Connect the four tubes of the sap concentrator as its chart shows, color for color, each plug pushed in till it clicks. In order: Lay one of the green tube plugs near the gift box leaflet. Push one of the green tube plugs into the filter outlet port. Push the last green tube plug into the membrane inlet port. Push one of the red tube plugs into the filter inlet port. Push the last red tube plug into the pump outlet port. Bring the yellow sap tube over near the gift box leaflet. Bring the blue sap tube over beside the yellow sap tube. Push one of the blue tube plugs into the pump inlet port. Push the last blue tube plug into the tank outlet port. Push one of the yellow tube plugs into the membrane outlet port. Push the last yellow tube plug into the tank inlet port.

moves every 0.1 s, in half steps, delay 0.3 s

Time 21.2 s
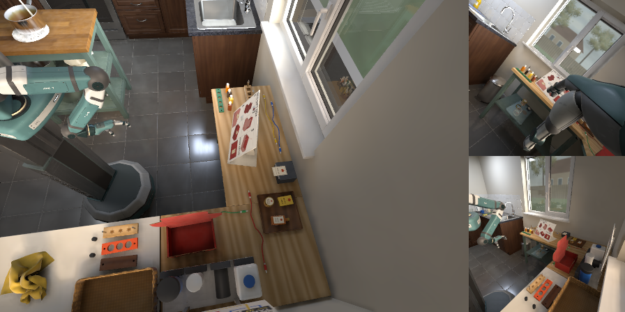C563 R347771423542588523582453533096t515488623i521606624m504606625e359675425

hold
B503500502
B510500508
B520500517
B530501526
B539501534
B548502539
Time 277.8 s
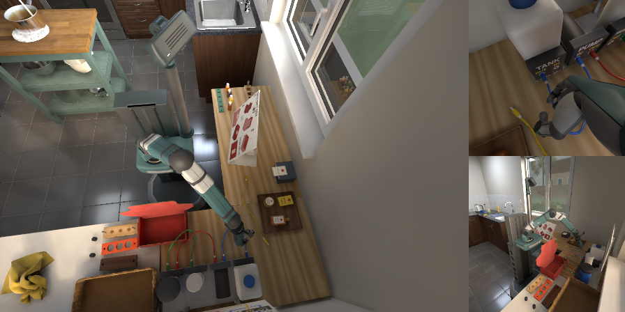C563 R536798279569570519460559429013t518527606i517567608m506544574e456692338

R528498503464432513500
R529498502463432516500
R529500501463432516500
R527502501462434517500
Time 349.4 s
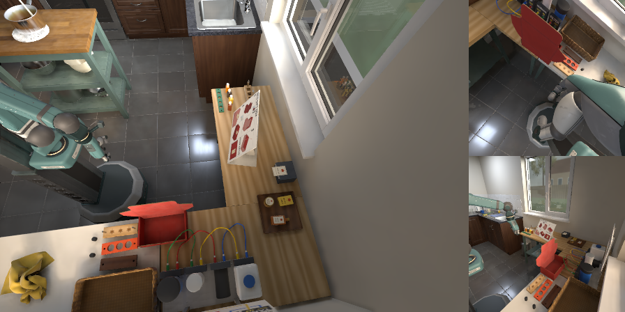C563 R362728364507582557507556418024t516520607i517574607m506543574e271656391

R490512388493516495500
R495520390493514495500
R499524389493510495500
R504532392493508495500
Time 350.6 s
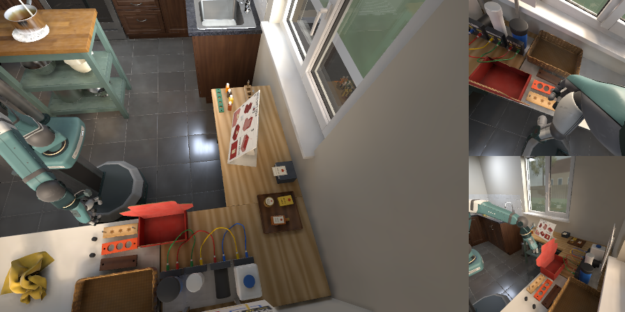C563 R366747298525587544495546411024t516520607i517574607m506543574e293664364

R528578429492494496500
R527592451493494498500
R526602472493492498500
R527606492493492498500
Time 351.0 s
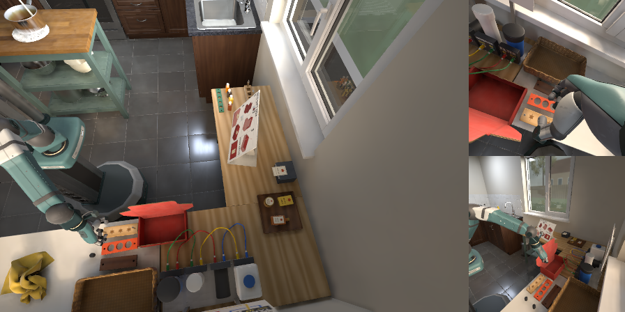C563 R372761280525588539499541409024t516520607i517574607m506543574e302674351

R525606503496492498500
R522596508496492498500
R517582509496492498500
R515562509
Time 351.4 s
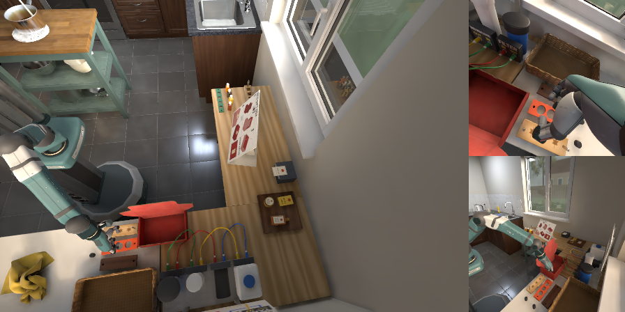C563 R377783277524590538505538407024t516520607i517574607m506543574e309684343

R509542505499496498500
R504522502
hold
R500500500500500500500
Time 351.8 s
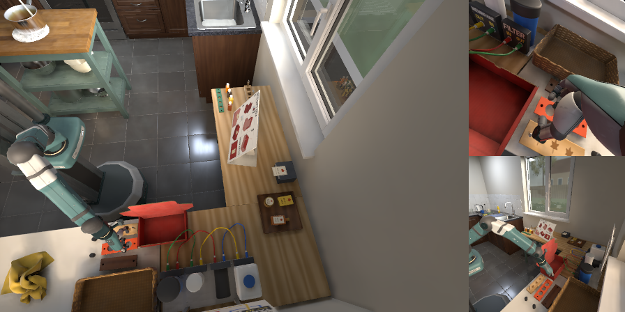C563 R380797278523590537509536407024t516520607i517574607m506543574e314690340

hold
hold
R502516506
R507532512500498500500
R508540514500496500500
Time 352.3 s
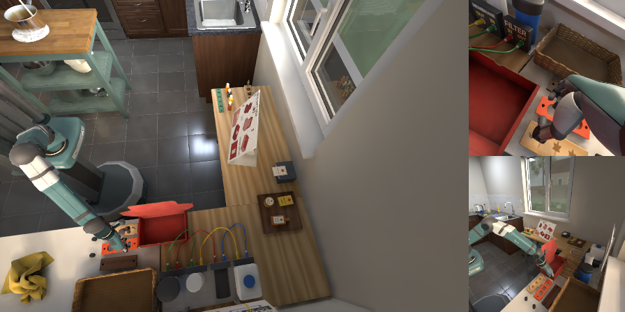C563 R380798278523590537509536407024t516520607i517574607m506543574e314691340

R508540514
R510538513500498500500
R511534511500498500500
R513526507
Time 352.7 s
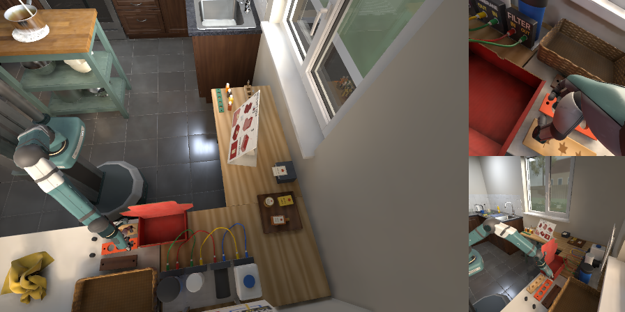C563 R382806281522590537511536407024t516520607i517574607m506543574e317694339

R515520506499498498500
R521514504
R524508504499500498500
R525504503500500497500
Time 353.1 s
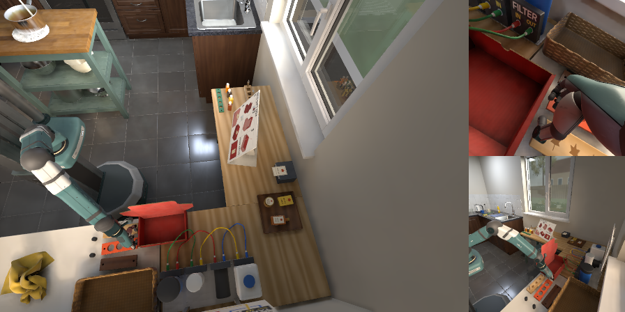C563 R385812283522590537513535407024t516520607i517574607m506543574e319698339

R525502503499500496500
R525502503
R525500503499502496500
R527502505499502496500i500501501
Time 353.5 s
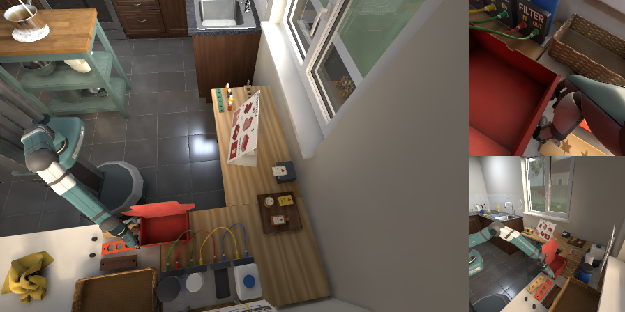C563 R390813284523590537513535407024t516519606i517574607m506543574e322701339

R527502505t501500500
R527502505499500496500
R527502505
R527502505499502496500
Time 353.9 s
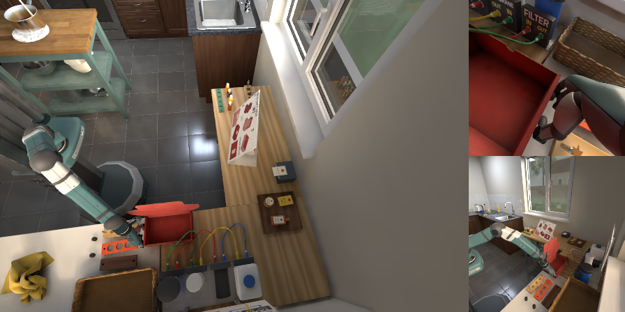C563 R395813284526589537513534407024t516519606i516574608m506543574e324703339

R528502503
R527502505500500497500i500501500
R524502504500500497500
R515502503
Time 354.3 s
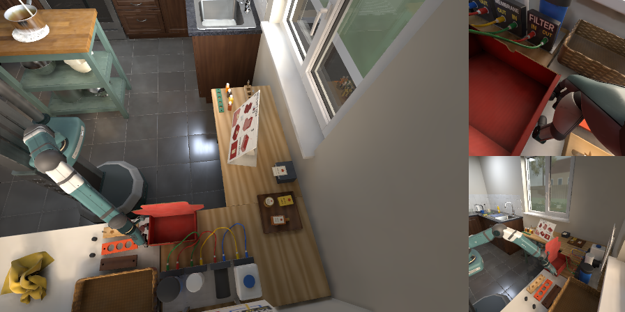C563 R401813285529589536513533407024t517519606i516574608m506543574e326705340

R508500501499500498500
hold
hold
R501500502
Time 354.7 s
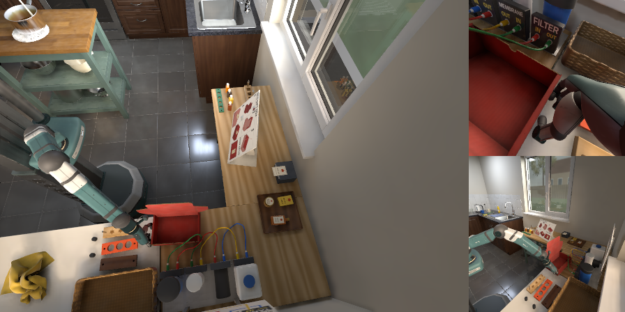C563 R404813285530589535514533407024t517519606i516574607m506543574e327706340

hold
R500500500500500500500
R499494496498502497500
R497484490495506491500
R496478485492508486500
R496476482489506483500i500499500
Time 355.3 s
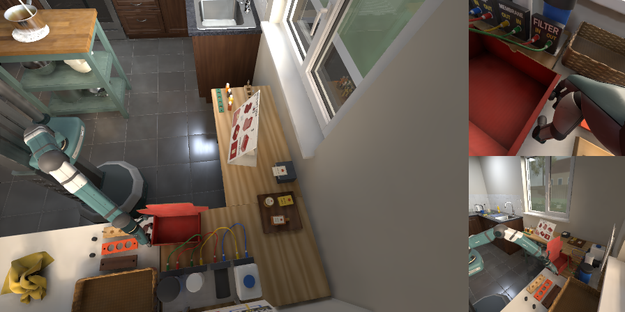C563 R404813285532588534513532406025t517519606i516575608m506543574e327706341

R499478486488506484500
R500482487490504487500
R502490493495502494500
R502496499
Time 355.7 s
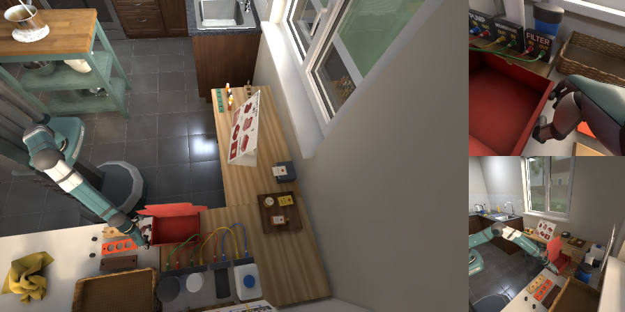C563 R404808281543586526511524403024t517519606i516575608m506543574e324701341

R500500500
hold
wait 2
R492500499
R480500498500500503500
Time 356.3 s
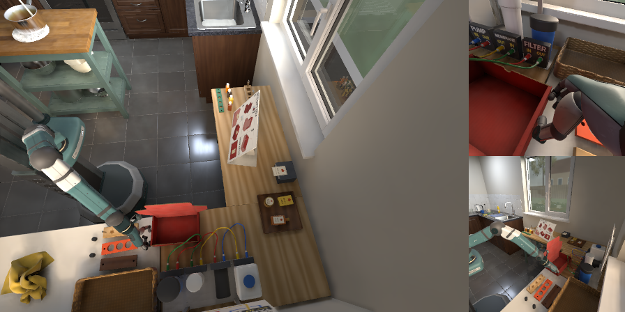C563 R404807280546586524511521403024t517519606i516574608m506543574e324700341

R473500495501500504500
R472500497502500506500
R472498497502500506500
R473498495501498504500
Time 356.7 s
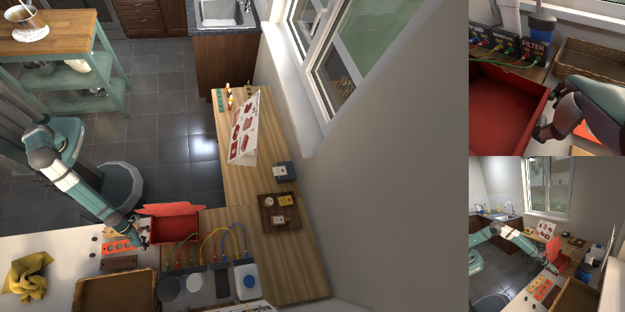C563 R400807280544586524511521403024t517519606i516574608m506543574e322699341

R472500497501498504500
R473498495501500504500
R472492494501500504500
R472486494501500504500
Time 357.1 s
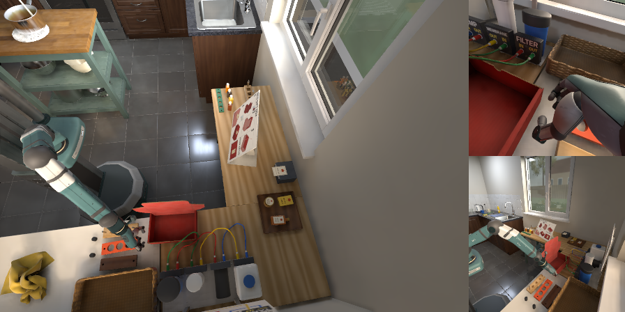C563 R394807279541588525510523403024t517519606i516574608m506543574e320697340

R473470491502502506500
R472452487
R474442487502504503500
R477434490504506502500
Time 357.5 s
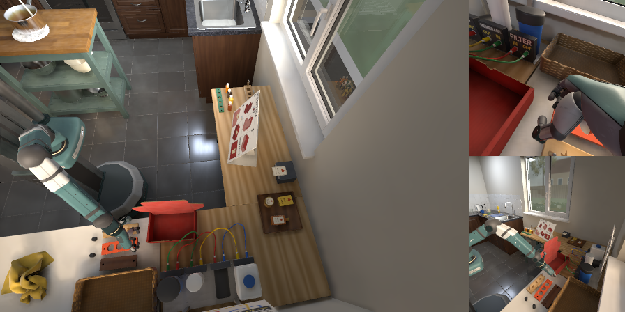C563 R388803278538589525509524403024t517519606i516574608m506543574e317693341

R486424496504508499500
R494414502503508498500
R498412507505508496500
R499418508505508496500
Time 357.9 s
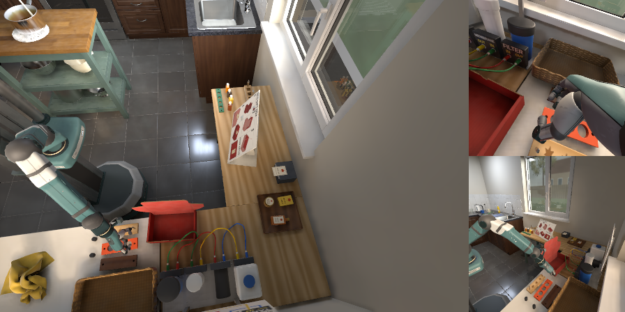C563 R384789276539589526505526404024t517519606i516574608m506543574e311685344

R501436507503508498500
R502454506503506498500
R502476503
hold
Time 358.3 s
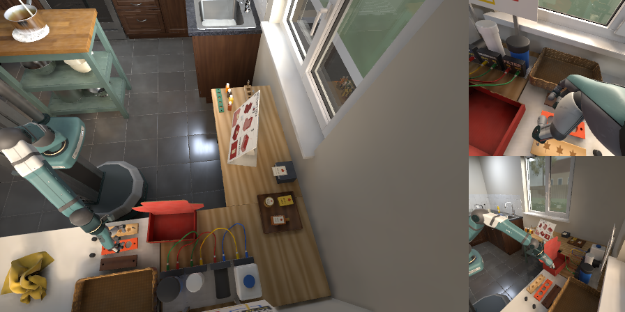C563 R383772277543587525499528404024t517519606i516574608m506543574e306677350

hold
hold
R500496500
R500488500e500488500
R500474500e502474499
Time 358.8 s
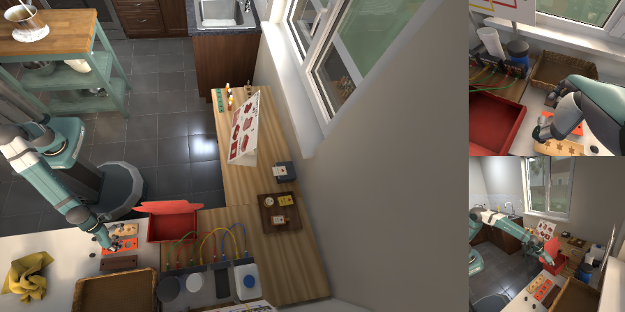C563 R384769277543586526498529404024t517519606i516574608m506543574e305676351

R500462500e502462499
R500454500e500456500
R500444500e497454502
R500452500e498458501
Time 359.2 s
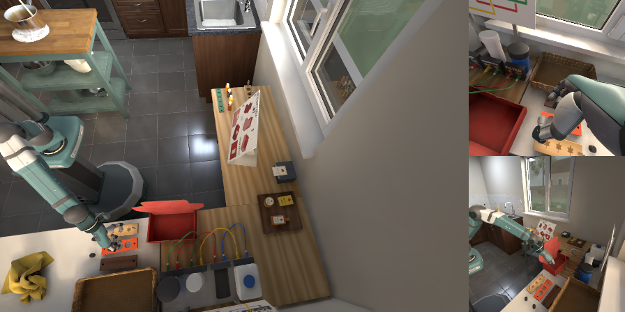C563 R384763277543586526498529404024t517519606i516574608m506543574e305671351

R500460500e500460500
R500462500e502460499
R500460500e500458500
R500460500e500460500
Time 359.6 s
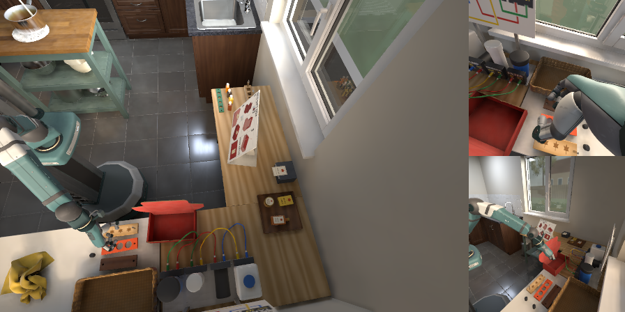C563 R384753277543586526498529404024t517519606i516574608m506543574e305662351

R500460500e500460500
R500460500e500460500
R500460500e500460500
R500462500e502460499
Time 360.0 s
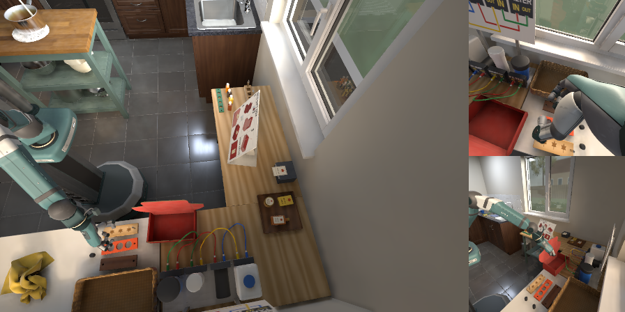C563 R384744277543586526498529404024t517519606i516574608m506543574e305653351

R501458502e500458500
R501462502e502460499
R500470500e503462498
R500484500e502476496
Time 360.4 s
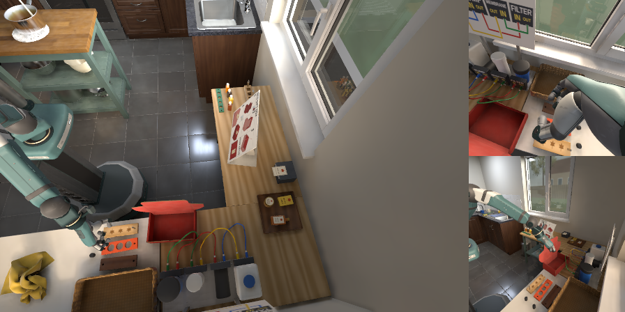C563 R384735277543586526498529404024t517519606i516574608m506543574e305644351

hold
hold
hold
hold
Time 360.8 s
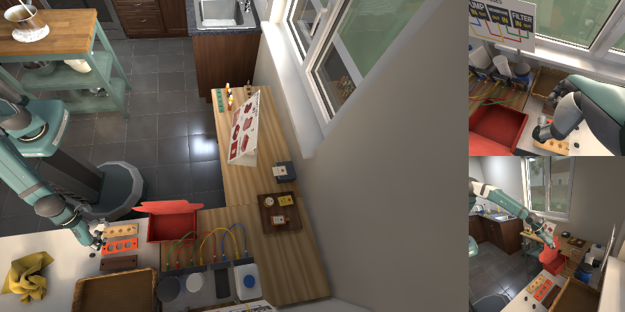C563 R384732277543586526498529404024t517519606i516574608m506543574e306639350

hold
B502500500
B509500500
B518500500
B528500500
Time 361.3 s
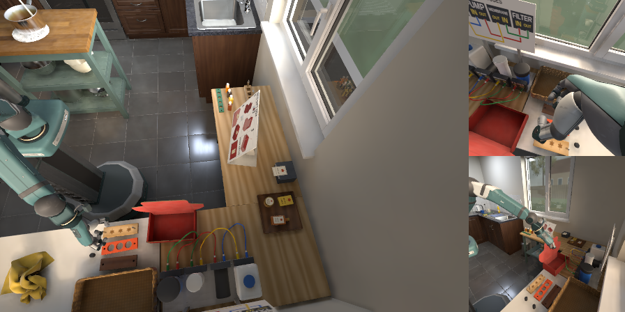C563 R384731277543586526498529404024t517519606i516574608m506543574e306639351

B537500500
B545500500
B552500500
B558500501
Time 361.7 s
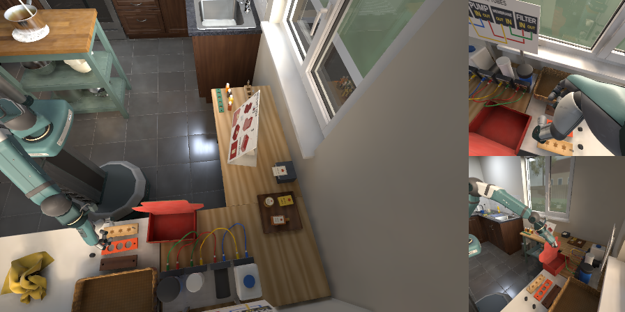C563 R393731278543586526498529404024t517519606i516574608m506543574e317639351

B564500501
B567500500
R500500500 B569500500
B569500500
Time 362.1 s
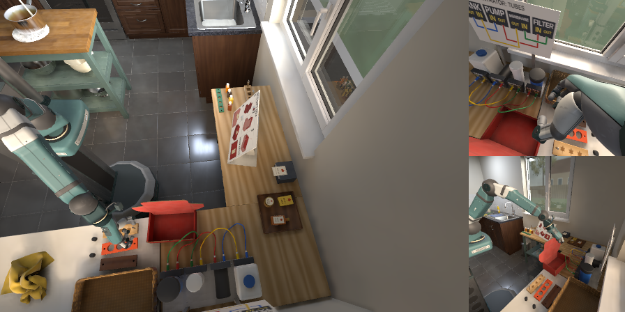C563 R416731279543586526498529404024t517519606i516574608m506543574e342639353

B568500500
B566500500
B563500501
B558500501
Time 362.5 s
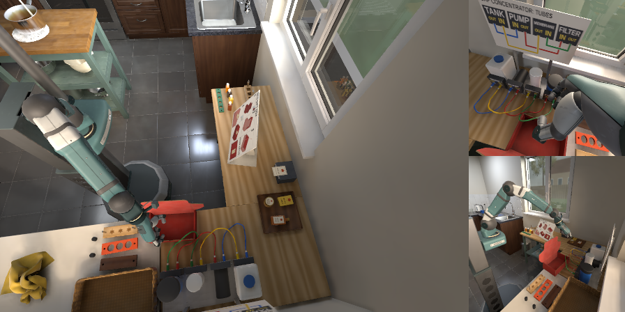C563 R446731281543586526498529404024t517519606i516574608m506543574e371639354

B552500500
B545500500
B537500500
B529500500
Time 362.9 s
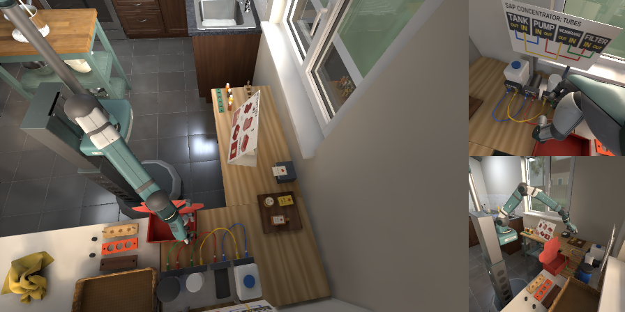C563 R473731283543586526499529404024t517519606i516574608m506543574e397639356

B519500500
B509500500
hold
hold
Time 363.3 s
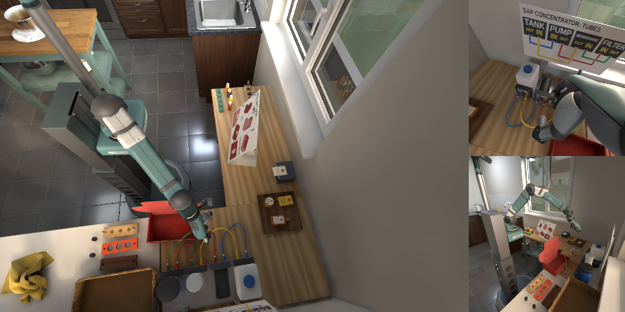C563 R488731284543586526499529404024t517519606i516574608m506543574e410639357

hold
hold
R492510499507512499500t500504500i500495500
R483522498517526499500
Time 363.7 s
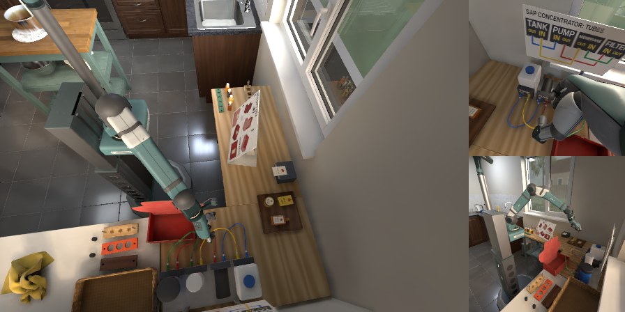C563 R489731284543586526499529404024t517519606i516574608m506543574e410639357

R476534499527538499500i500495500
R472540497531548501500i500496500
R468546497532554503500t500503500
R465548497532558503500i500498500
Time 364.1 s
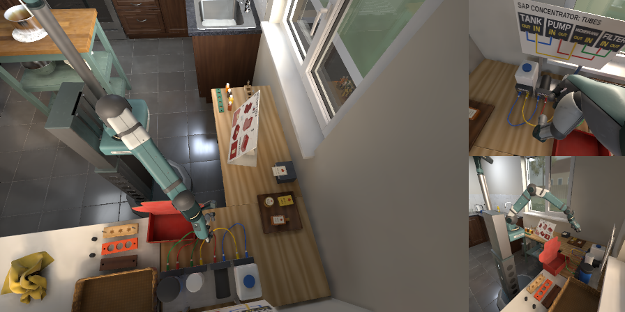C563 R487734284547584527487537408019t517523606i517570608m506543574e411640355

R465548497532560505500
R466546499531560507500t501502499i501496498m500500499
R464548500529562511500t501502500i500499500m500501500
R466548502527562512500t501504499i501496499m500501499
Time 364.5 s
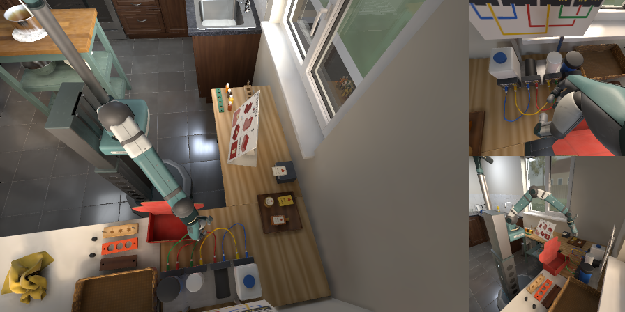C563 R480744283557578525452557433014t517526606i517567608m506543574e413645350

R467550500524562514500t500500501i500502501m500500501
R469552499524562517500t500499500m500500501
R467558500523562520500
R466564502520560522500
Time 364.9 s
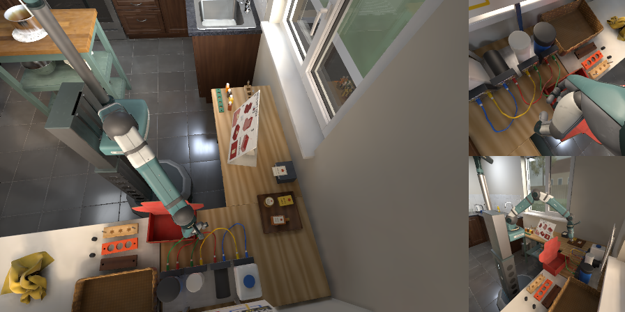C563 R473754283560578514426562475010t518529606i518564607m506544573e415651345

R464576503517560525500
R464586503515558526500
R466586502513552526500
R470578501510544523500
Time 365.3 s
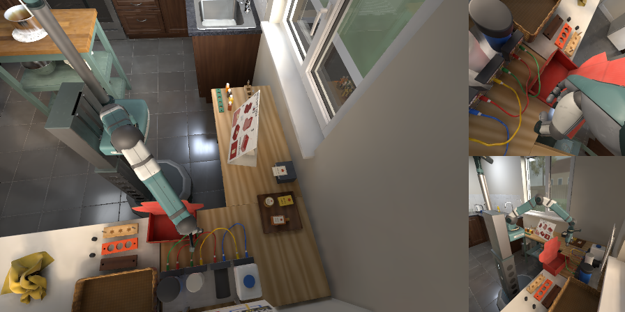C563 R465768282551586501416549521013t517527606i518567608m506544574e419663338

R478560502506532518500
R484542502504522512500
R491522502
hold
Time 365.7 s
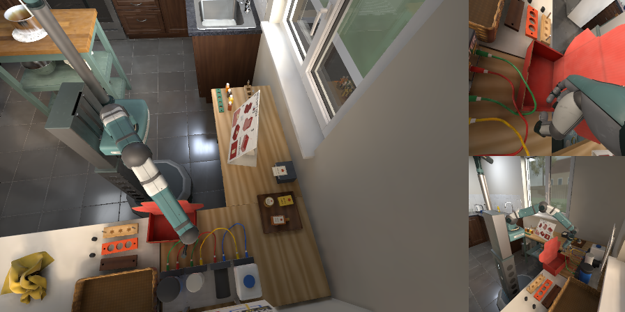C563 R457786282533594493422531555013t517527606i518567608m506544574e421678332

R500500500500500500500
hold
hold
R502516503t500501500i500498499
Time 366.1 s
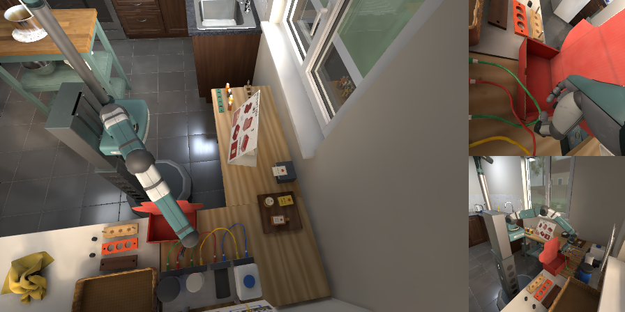C563 R456790282529595492425527561013t517527606i518567608m506544574e422681331

R502532506501500502500t500503499i500496498m500500498
R502542506t500501500i500499500m500500499
R501542504501502502500m500500501
R499536506m500500501
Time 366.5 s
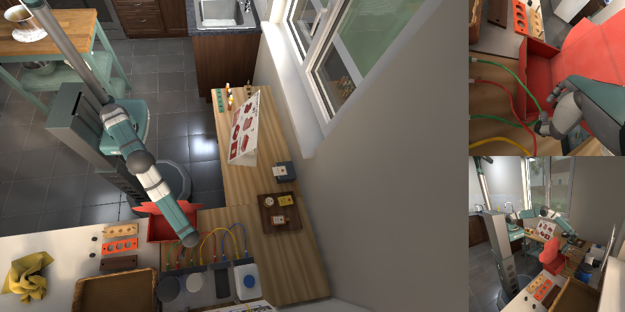C563 R456794283528596493425527561011t517528606i518565607m506544574e422684331

R501524504m500500501
R500514503500500500500
hold
R500500500
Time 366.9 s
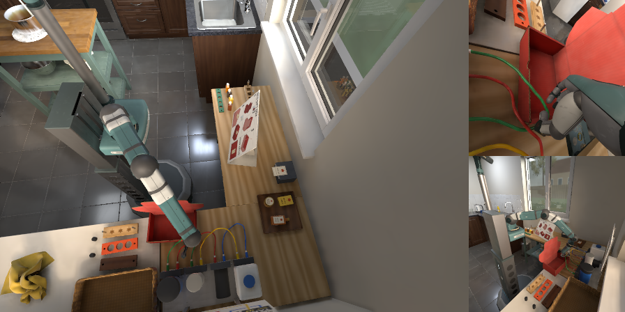C563 R456801284527596493425526561011t517528606i518565608m506543574e423690330

Rt500505500i500495500
hold
Ri500495500
Ri500495500
Rt500501500i501495500
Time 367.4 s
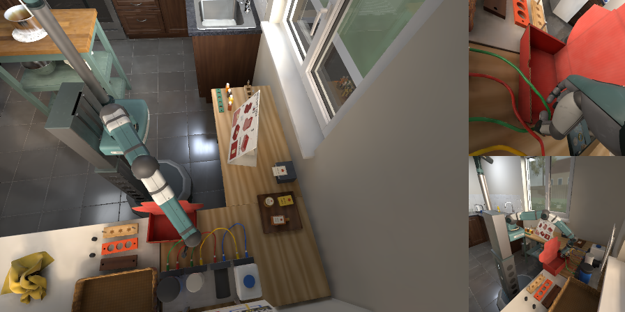C563 R456802284527596493425526561008t517530606i518563608m506543574e423690330

Rt500502500i501495500
Rt500503500i501495500
Rt500503500i500495500
Rt500503500i500495499
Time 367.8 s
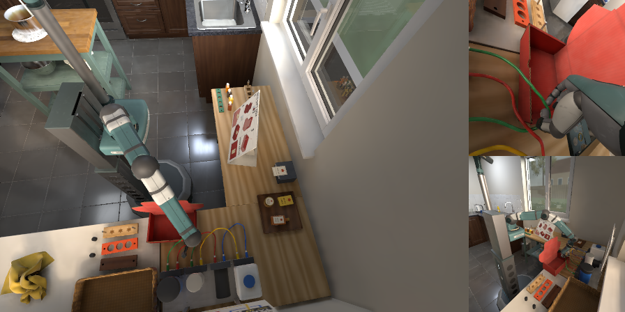C563 R456802284527596493425526561002t517534606i519557608m506543574e423690330

Rt501504500i501494499
Ri500499499
Rt501502498i501496497
Rt501505497i501494496m500500497
Rt501507496i502491495
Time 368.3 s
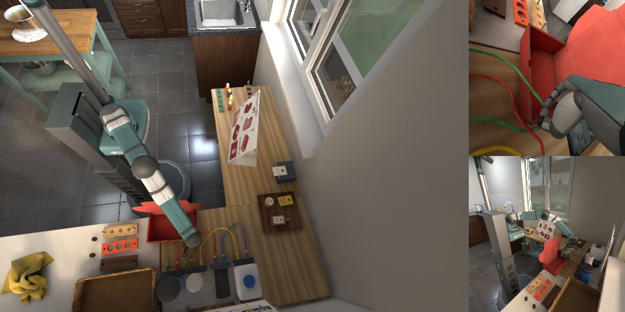C563 R456802284527596493425526561000t517536608i519554609m506543574e423690330

Rm500500497
Ri501493496m500500497
Rm500500497
Rm500500497
Rm500500497
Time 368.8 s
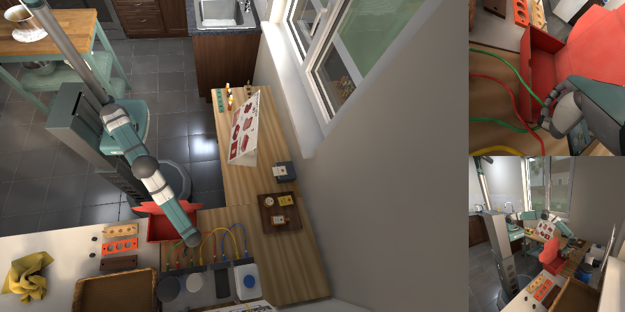C563 R456802284527596493425526561000t518536606i520553608m506544571e423690330

R500498500m500500497
R503488498m500500497
R503478495m500500497
R505470493
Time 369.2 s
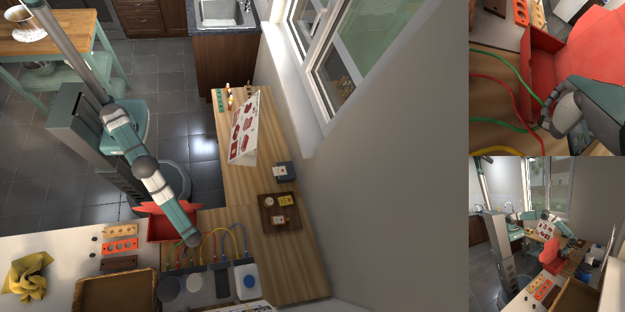C563 R456802284527596493425526561000t517536606i519552608m506544567e423690330

R504468492m500501498
R500470490500502500500
R494470489m500501499
R487472490500504500500
